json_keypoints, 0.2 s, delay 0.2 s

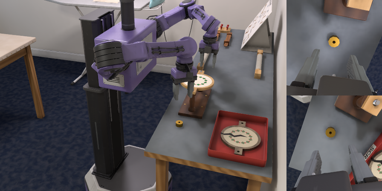R 373 -177 930, 0 0 -100, 77 64 0, 52. L 386 229 899, 0 -1 -100, -100 -6 0, 52. Base. Camera 682 -1299 1598, -35 79 -50, 92 39 -2
{"right": {"points": [373.6, -176.7, 1050.4, 345.7, -199.9, 930.5, 401.0, -153.4, 930.4]}, "left": {"points": [386.3, 229.9, 1018.6, 350.3, 226.9, 898.6, 422.4, 231.0, 898.6]}, "base": [0.0, 0.0, 0.000]}

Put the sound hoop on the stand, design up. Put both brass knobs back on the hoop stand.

{"right": {"points": [367.2, -181.9, 1023.6, 349.5, -213.6, 903.6, 384.3, -150.4, 903.5]}, "left": {"points": [386.2, 232.9, 960.2, 350.2, 230.5, 840.2, 422.3, 234.6, 840.2]}}
